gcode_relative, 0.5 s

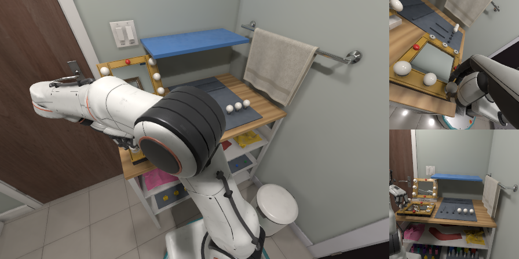R 491 225 87, 0 0 -100, -3 -100 0, 33, tips 21 37 177, 34 92 178, 9 91 178, -14 60 80, -31 60 72. Base. Head -20 45. Camera 18 130 584, 67 -24 -71, -34 -94 0

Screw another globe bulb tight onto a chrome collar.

G91 G1 X0.3 Y0.1 Z0.2 A-0.2 B-0.1 C-0.2 S49.8
M100 (thumb) 0.5 -6.2 0.1
M100 (index) 0.1 8.7 0.0
M100 (middle) 0.0 10.2 0.0
M100 (ring) 0.2 -1.7 8.6
M100 (little) -0.2 -2.9 10.2
